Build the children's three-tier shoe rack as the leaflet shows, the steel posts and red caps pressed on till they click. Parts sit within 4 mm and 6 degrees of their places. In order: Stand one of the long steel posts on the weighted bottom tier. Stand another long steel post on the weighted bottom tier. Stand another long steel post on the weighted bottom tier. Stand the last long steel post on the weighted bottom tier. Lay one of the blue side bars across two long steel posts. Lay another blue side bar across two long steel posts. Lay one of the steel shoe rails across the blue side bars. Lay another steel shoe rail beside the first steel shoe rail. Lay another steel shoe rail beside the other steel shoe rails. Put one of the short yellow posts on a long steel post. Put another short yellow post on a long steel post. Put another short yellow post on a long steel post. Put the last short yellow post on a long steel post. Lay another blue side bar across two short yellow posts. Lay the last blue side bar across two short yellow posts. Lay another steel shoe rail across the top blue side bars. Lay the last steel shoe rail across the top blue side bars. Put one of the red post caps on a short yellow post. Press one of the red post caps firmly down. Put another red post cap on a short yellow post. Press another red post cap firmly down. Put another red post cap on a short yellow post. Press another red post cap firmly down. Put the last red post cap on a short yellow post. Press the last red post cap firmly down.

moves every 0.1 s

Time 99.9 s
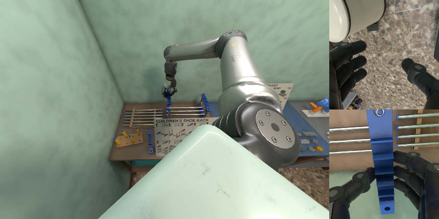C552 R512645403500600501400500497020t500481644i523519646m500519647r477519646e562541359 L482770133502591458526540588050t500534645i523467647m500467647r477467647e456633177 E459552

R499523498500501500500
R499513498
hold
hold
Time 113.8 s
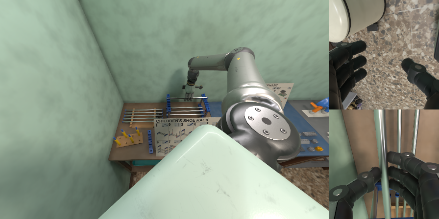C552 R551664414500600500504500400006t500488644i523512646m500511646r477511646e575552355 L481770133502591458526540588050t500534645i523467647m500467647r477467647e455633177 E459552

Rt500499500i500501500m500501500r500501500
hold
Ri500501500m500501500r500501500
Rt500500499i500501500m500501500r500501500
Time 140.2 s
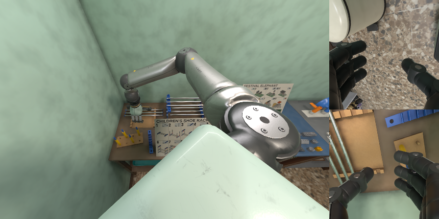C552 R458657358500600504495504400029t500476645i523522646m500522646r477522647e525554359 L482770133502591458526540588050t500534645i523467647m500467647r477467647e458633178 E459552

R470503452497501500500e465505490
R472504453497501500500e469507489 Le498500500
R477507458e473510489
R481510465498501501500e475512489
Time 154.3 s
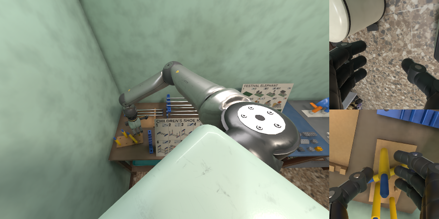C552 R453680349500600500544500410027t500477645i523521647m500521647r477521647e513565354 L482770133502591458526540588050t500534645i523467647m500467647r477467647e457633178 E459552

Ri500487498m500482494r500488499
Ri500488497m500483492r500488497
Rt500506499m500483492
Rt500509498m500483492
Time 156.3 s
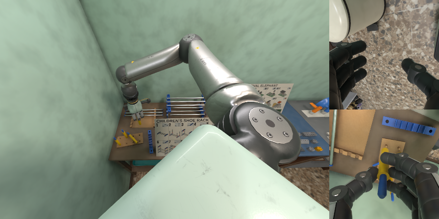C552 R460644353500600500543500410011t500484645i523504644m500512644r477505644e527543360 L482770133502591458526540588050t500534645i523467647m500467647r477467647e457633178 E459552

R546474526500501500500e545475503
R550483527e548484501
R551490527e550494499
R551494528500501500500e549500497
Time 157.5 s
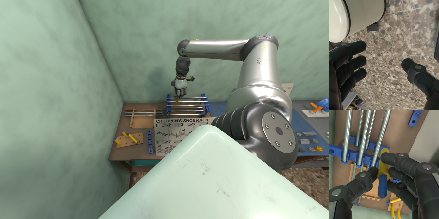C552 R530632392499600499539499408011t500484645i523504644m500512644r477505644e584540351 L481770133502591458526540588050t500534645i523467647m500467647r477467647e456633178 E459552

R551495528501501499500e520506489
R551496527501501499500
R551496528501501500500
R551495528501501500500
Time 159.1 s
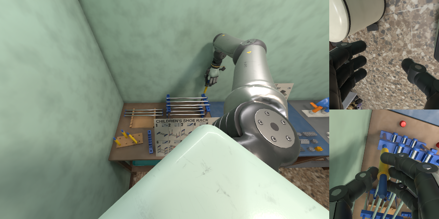C552 R588635424499600499537500407011t500484645i523504644m500513644r477505644e580545353 L481770133502591458526540588050t500534645i523467647m500467647r477467647e456633177 E459552

hold
hold
hold
R499499498
R498498497
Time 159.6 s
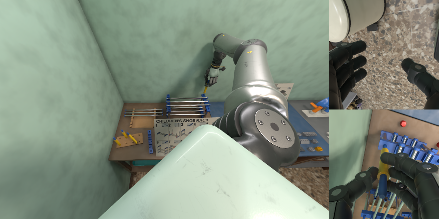C552 R588635424499600500536500407011t500484645i523504644m500513644r477505644e580545353 L481770133502591458526540588050t500534645i523467647m500467647r477467647e456633177 E459552

R499498497
hold
hold
R501501498501500500500
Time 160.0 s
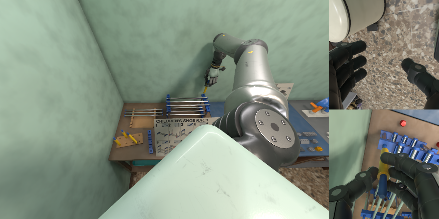C552 R588635424499600500536500407011t500484645i523504644m500513644r477505644e580545353 L481770133502591458526540588050t500534645i523467647m500467647r477467647e456633177 E459552

R502503498
R503504498502500501500
R502505498
R501505497
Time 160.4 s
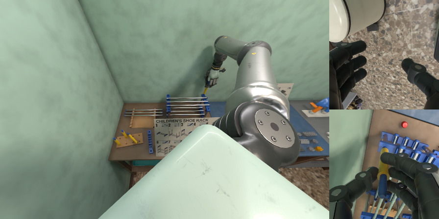C552 R589638424498600502536502407011t500484645i523504644m500513644r477505644e583546351 L481770133502591458526540588050t500534645i523467647m500467647r477467647e456633178 E459552

R500506498
R499506498
R499506498
R500508498
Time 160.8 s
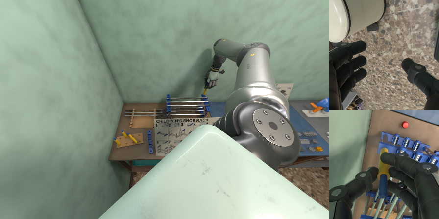C552 R589641424498600502536502407011t500484645i523504644m500513644r477505644e583547351 L481770133502591458526540588050t500534645i523467647m500467647r477467647e456633177 E459552

R500508498
R500504498
hold
hold
Rt500499500m500489496
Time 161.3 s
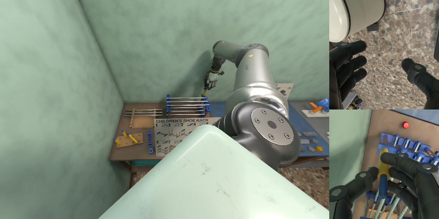C552 R589643424498600502536502407011t500484645i523504644m500513645r477505644e583548352 L481770133502591458526540588050t500534645i523467647m500467647r477467647e456633178 E459552

Rt500499500m500499500
Ri500501500m500501500r500501500
R501498499
R500491499t500501499i500502500m500501500r500502500
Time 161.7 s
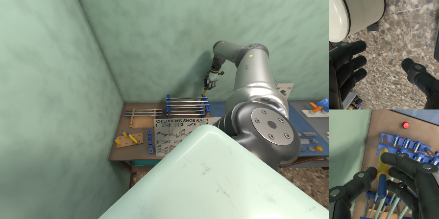C552 R589643424498600502536502407015t500482646i523505644m500514645r477505644e583548352 L481770133502591458526540588050t500534645i523467647m500467647r477467647e456633178 E459552

R500483498t500500499i500502500m500501500r500502500
R500475498t500496499i500506500m500505500r500506500
R498473497t500491500i500514502m500511501r500514502
R488479492t500493500i500514502r500514502
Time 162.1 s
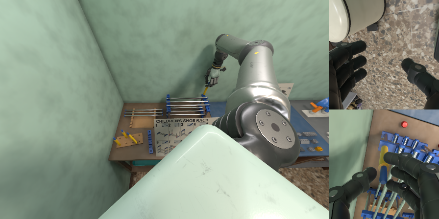C552 R589634424498600502536503407023t500479645i523511645m500519645r477511644e584545351 L481770133502591458526540588050t500534645i523467647m500467647r477467647e456633177 E459552

R477488487t500497500i500511502m500506501
R465497481r500506501
R456503477500499500500m500499501
R451506474i500502500m500498500
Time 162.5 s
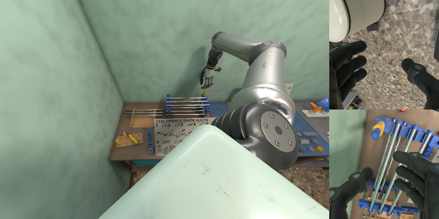C552 R575633417499600502537502407032t500475645i523521646m500525646r477522646e592544346 L481770133502591458526540588050t500534645i523467647m500467647r477467647e456633177 E459552

R448508473m500498500
R448509473499499500500
R448510472
R447510473
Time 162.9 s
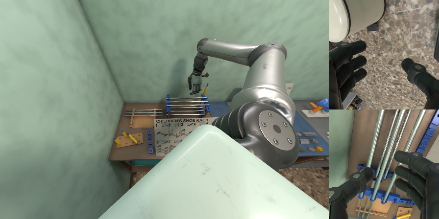C552 R555637407499600502538502408030t500476645i523523646m500523646r477522646e591545346 L481770133502591458526540588050t500534645i523467647m500467647r477467647e456633178 E459552

R448510473499499501500
R448510472e479495511
R448510472500499500500
R448509473500499500500
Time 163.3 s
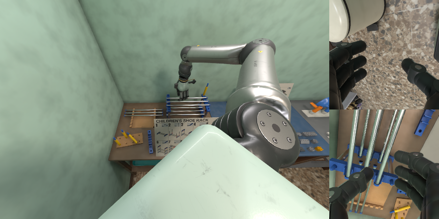C552 R532641395499600501539501408030t500476645i523523646m500523646r477522646e583544351 L481770133502591458526540588050t500534645i523467647m500467647r477467647e456633177 E459552

R448510472
R448510472499498501500
R449510473
R449510472e458500512
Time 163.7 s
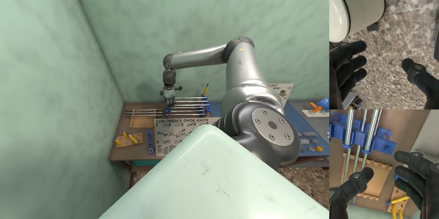C552 R509646384499600501541501409030t500476645i523523646m500523646r477522646e569545357 L482770133502591458526540588050t500534645i523467647m500467647r477467647e456633178 E459552

R448510472500499500500 Le500500500
R448509473
R449510473499499500500
R448510473
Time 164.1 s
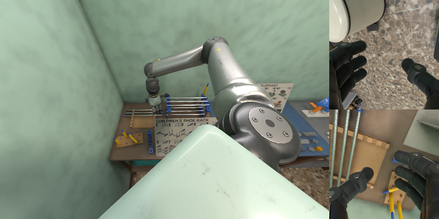C552 R483652371500600500542500409030t500476645i523523646m500523646r477522646e548546361 L482770133502591458526540588050t500534645i523467647m500467647r477467647e456633178 E459552

R449510473500499500500
R449509472e448507496
R449510472500499501500e448508493
R449510473e449510489
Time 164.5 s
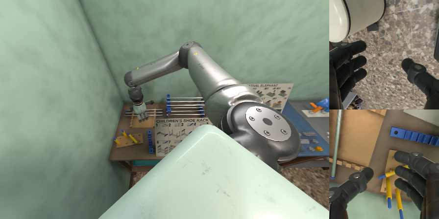C552 R461657360500600500543500410030t500476645i523523646m500523646r477522646e525550360 L482770133502591458526540588050t500534645i523467647m500467647r477467647e457633178 E459552

R449510473500499500500
R451510474500499500500
R456510476500499500500
R462510479
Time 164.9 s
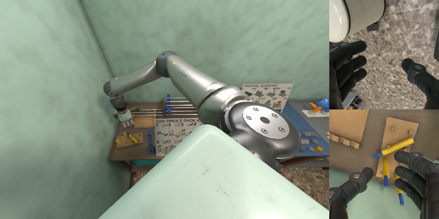C552 R439662349501600500545500411030t500476645i523523646m500523646r477522646e504555352 L482770133502591458526540588050t500534645i523467647m500467647r477467647e457633178 E459552

R469509483
R477508487
R486506492
R494503496
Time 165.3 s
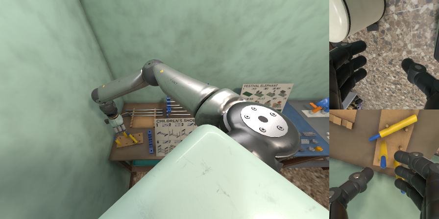C552 R428665344500600500545500411030t500476645i523523646m500523646r477522646e493559345 L482770133502591458526540588050t500534645i523467647m500467647r477467647e457633178 E459552

hold
hold
hold
hold
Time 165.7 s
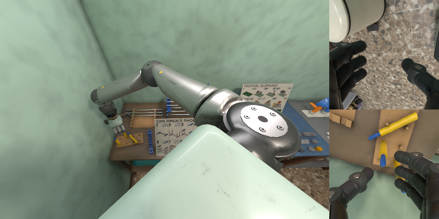C552 R428666344500600500545500411030t500476645i523523646m500523646r477522646e493559344 L482770133502591458526540588050t500534645i523467647m500467647r477467647e457633178 E459552

hold
R502500501
hold
hold
R502499500
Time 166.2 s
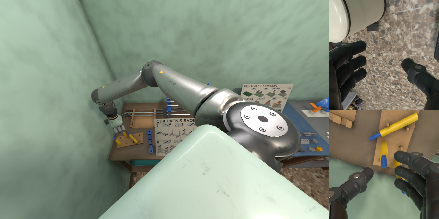C552 R428666344500600500545500411030t500476645i523523646m500523646r477522646e493560344 L482770133502591458526540588050t500534645i523467647m500467647r477467647e457633178 E459552

hold
hold
R501505500
R501513501
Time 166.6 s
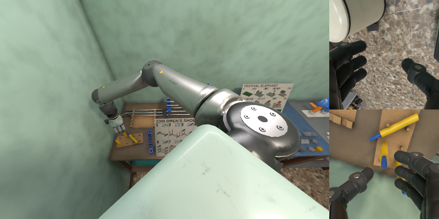C552 R428667344500600500545500411030t500476645i523523646m500523646r477522646e493560345 L482770133502591458526540588050t500534645i523467647m500467647r477467647e457633178 E459552

R501520500
R501524500
R502523500
R501517499
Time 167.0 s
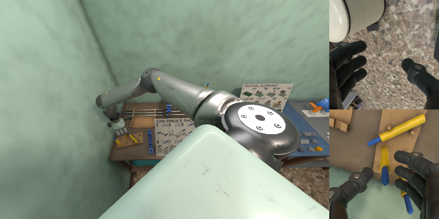C552 R428677345500600500545500411030t500476645i523523646m500523646r477522646e491566342 L482770133502591458526540588050t500534645i523467647m500467647r477467647e457633178 E459552

R501512499
R501508499
R501504500
hold
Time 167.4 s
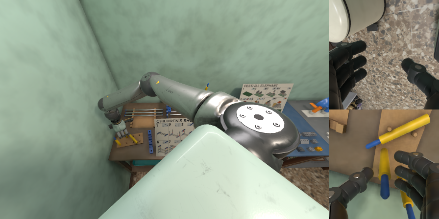C552 R428681345500600500545500411030t500476645i523523646m500523646r477522646e491569340 L482770133502591458526540588050t500534645i523467647m500467647r477467647e457633178 E459552

hold
hold
Rt500508500i500489500m500488499r500489500
Rm500482494
Ri500488499m500482493r500488499
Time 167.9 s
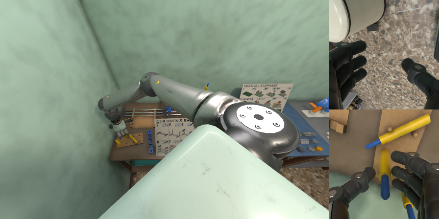C552 R428681345500600500545500411017t500480645i523516647m500514645r477515647e491569340 L482770133502591458526540588050t500534645i523467647m500467647r477467647e457633178 E459552

Ri500488498m500483492r500489498
Rt500506500m500484492r500492498
Rt500510498m500484491
Rt500514496i500498499m500484491
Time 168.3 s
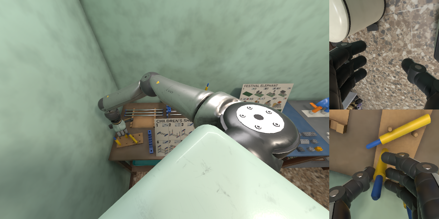C552 R428681345500600500545500411012t500480646i523505645m500509643r477505645e491569340 L482770133502591458526540588050t500534645i523467647m500467647r477467647e457633178 E459552

Rt500518494
Rt500521492
Rt500523490
hold
hold
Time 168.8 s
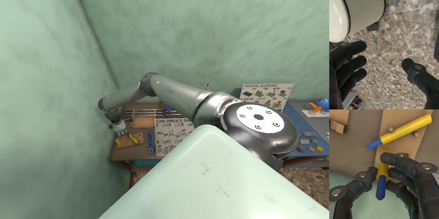C552 R428681345500600500545500411011t500484645i523504644m500512643r477505645e491569340 L482770133502591458526540588050t500534645i523467647m500467647r477467647e457633178 E459552

R501491499
R501483500
R504477503
R509476507e509482511
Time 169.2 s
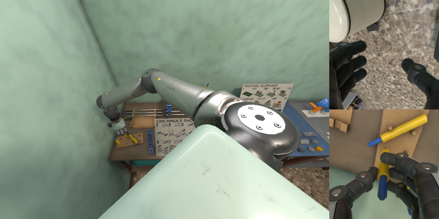C552 R428676345500600500545500411011t500485645i523504644m500513643r477505645e492565343 L482770133502591458526540588050t500534645i523467647m500467647r477467647e457633178 E459552

R518477516499499500500 Le499500500
R527479524
R534479531500499500500
R537478535
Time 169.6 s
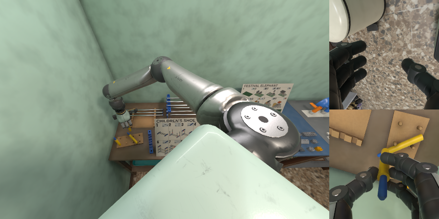C552 R439665355500600500546500411011t500485645i523504644m500513643r477505645e504557351 L482770133502591458526540588050t500534645i523467647m500467647r477467647e457633178 E459552

R540479537500499500500
R540479536
R539479536500499500500e534481512
R539479536500498500500
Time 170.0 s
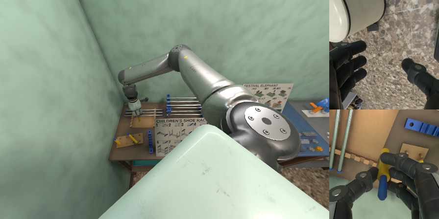C552 R456657371500600500547500412011t500485645i523504644m500513643r477505645e520550358 L482770133502591458526540588050t500534645i523467647m500467647r477467647e457633177 E459552

R539479536
R540479536500499499500
R539480536
R539479536500499500500
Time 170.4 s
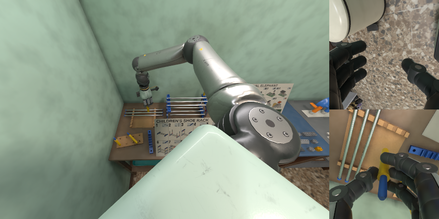C552 R474648387500600499549499413011t500485645i523504644m500513643r477505645e534544361 L482770133502591458526540588050t500534645i523467647m500467647r477467647e457633178 E459552

R539479536501498500500
R539479536
R539480536500499500500
R538481535500499500500e511491499
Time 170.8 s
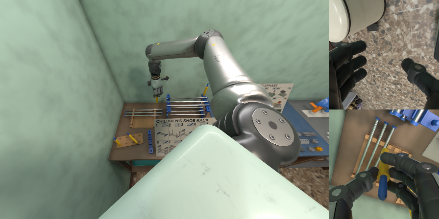C552 R491639403499600499551500414011t500485645i523504644m500513643r477505645e545540361 L482770133502591458526540588050t500534645i523467647m500467647r477467647e457633177 E459552

R537482534e507491499
R535485532501499499500e503494499
R532490528
R525494523
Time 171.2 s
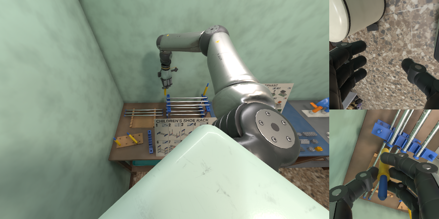C552 R506633418500600500552500414011t500485645i523504644m500513643r477505645e547537360 L482770133502591458526540588050t500534645i523467647m500467647r477467647e456633177 E459552

R517501515
R510506507
R504504502
hold
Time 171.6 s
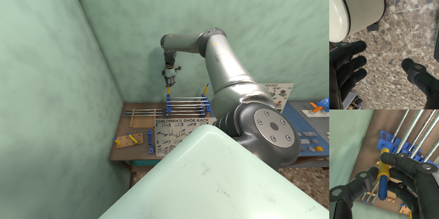C552 R512635423500600500552500414011t500485645i523504644m500513643r477505645e546539361 L482770133502591458526540588050t500534645i523467647m500467647r477467647e456633177 E459552

hold
hold
hold
R499498498
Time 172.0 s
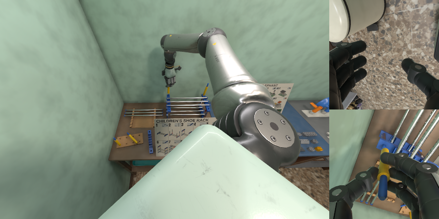C552 R512635423500600500551500414011t500485645i523504644m500513643r477505645e546539361 L482770133502591458526540588050t500534645i523467647m500467647r477467647e456633177 E459552

R498498497
hold
hold
hold
R502502499501499502500
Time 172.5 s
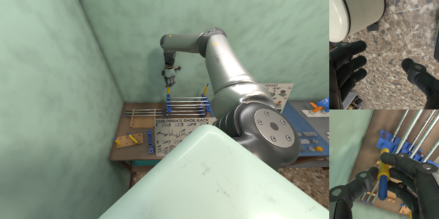C552 R511634422500600500551500414011t500485645i523504644m500513643r477505645e546539361 L482770133502591458526540588050t500534645i523467647m500467647r477467647e456633177 E459552

R504506500502499503500
R504507500
R502506499501500502500
R500506499
